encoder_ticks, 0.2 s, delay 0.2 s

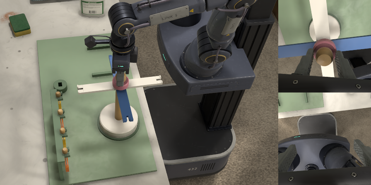R joints -46 -3 -1 105 -14 93 46, 263 -105 331, 0 0 -100, 0 -100 0, 110. L joints -7 6 -15 93 -19 79 -15, 402 335 260, 0 0 -100, -19 -98 0, 41. Torso joints 455. Camera 556 1132 1216, -16 -60 -78, -98 18 7
1523,2012,2037,3238,1888,3107,2574,110,1964,2116,1882,3109,1831,2946,1880,41,455

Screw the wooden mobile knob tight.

1523,2012,2037,3237,1888,3108,2574,110,1880,2120,1788,3107,1844,2946,2422,41,455
